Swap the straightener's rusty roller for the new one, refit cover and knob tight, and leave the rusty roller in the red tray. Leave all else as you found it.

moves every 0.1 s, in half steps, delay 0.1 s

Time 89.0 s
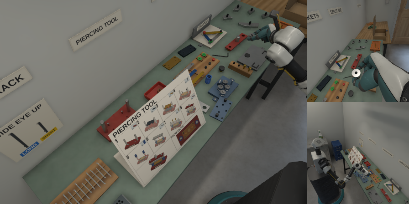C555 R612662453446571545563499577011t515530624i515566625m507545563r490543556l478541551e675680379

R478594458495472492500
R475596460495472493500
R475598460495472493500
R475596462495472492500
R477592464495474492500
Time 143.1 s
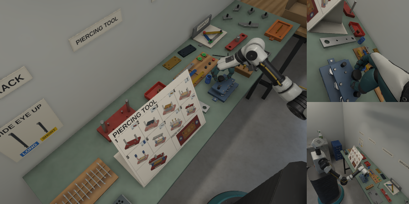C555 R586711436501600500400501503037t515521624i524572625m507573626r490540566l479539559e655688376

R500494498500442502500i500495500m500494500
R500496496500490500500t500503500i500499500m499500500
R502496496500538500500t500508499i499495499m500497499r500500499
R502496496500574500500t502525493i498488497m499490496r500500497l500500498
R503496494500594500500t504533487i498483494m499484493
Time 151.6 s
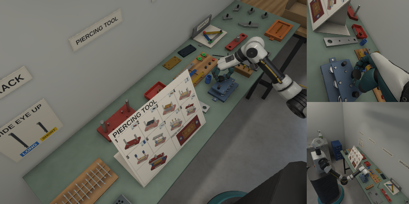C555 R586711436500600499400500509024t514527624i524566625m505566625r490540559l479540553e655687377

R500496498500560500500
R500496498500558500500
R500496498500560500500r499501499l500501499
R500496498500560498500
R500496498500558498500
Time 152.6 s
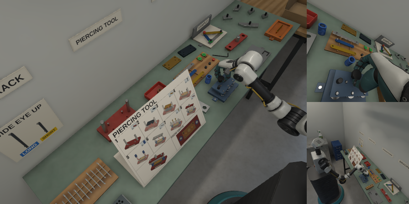C555 R586711436499600499459500591024t512527624i524565625m505567625r490543556l478542551e647700363

R504496498502560498500
R504494498500560498500t512543479i497479492
R504494498500550498500t514542480i497480493m499477490
R506494499500534498500
R506494497500524498500t517540482i495484494m499477490
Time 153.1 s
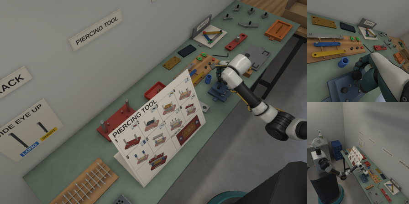C555 R585711436499600500505500600023t507528623i526563625m506568625r490543556l478542551e632700358

R506494497500522498500t517538483m500478490
R506494499500522498500t518535485i495484494m501480491
R500496496500496500500t518534485
Rt518535485
Rt518535485
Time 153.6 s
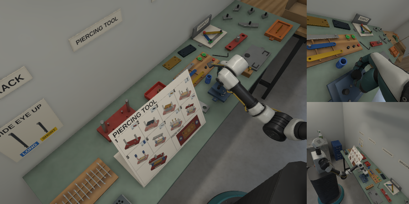C555 R585711436499600500512500599023t509528623i526564625m506568625r490543556l478542551e629700357

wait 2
Rt514527490i496487495m499485494
Rt505510498i498495499m500495498
Rt500499500i500501500m500501500
Rt500497500i500503500m501503500
Rt500495500i500505500m500504500
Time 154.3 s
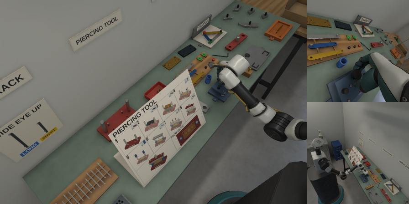C555 R585711436499600500511500599027t510526624i526566625m506570626r490543556l478542551e630700357

Rt503487500i500512500m500512500r500498503l500500503
Rt504490501i498512500m500512500r500497504l500499503
Rt504494501i498507500m500505500r500499505l501498506
Ri498501500m500498500r500499503l500499504
Rt502501500l500500503
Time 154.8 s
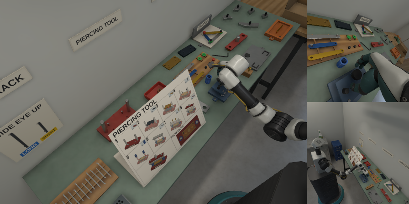C555 R585711436499600500512500599050t514515625i524578625m506581626r490541561l479540555e629700357

Rt501496500i500505500m500503500r500500502l500500502
R502492498i500505500r500500502
R502488498r500500502
R500476498t500498500r500500502l500500501
R500466496r500500502
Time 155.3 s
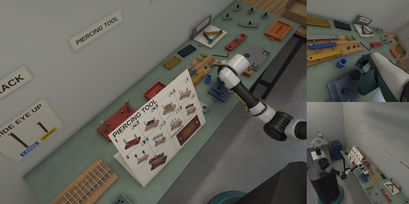C555 R585710436499600500512500599056t515512625i524582625m506582626r490540563l478540558e629699358

R507452489506502505500r500500502
R518446481511504511500l501499501
R535446469519508518500r500500501
R548448456524512524500
R557452447529514531500
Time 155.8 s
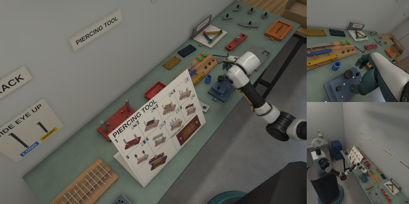C555 R590698432490599510516492598057t515511625i524582625m506583626r490540566l479539560e633701358

R561454441533516535500
R564456439535516535500
R559456441533516535500
R557458443531514533500
R551462448529512531500
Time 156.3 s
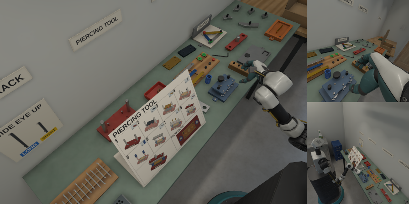C555 R605687419465584540535472589057t515511625i524582625m506583626r490540566l479539560e658711349

R540472459524510524500
R525480472515508515500
R511488485507504507500
hold
hold
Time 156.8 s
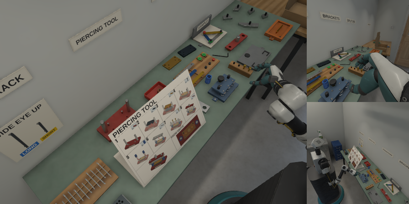C555 R612681412456571555546466582057t515511625i524582625m506583626r490540566l479539560e674712342

R496498500500500500500
R498498498
hold
hold
hold
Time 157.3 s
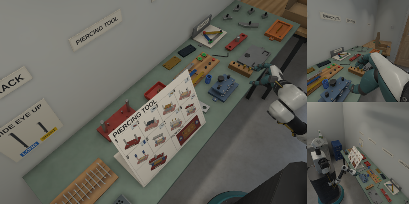C555 R612681412455571555546466582057t515511625i524582625m506583626r490540566l479539560e675712342

hold
hold
hold
hold
hold
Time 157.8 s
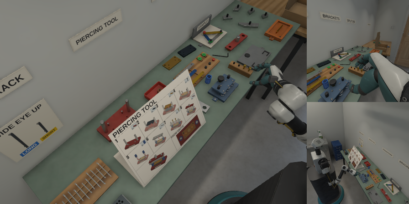C555 R612681412455571555546466582057t515511625i524582625m506583626r490540566l479539560e675712342

hold
hold
hold
hold
hold
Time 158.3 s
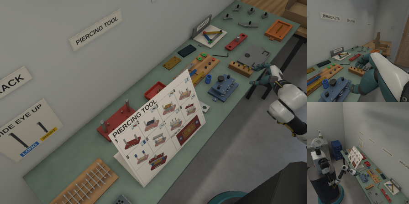C555 R612681412455571555546466582057t515511625i524582625m506583626r490540566l479539560e675712342

done
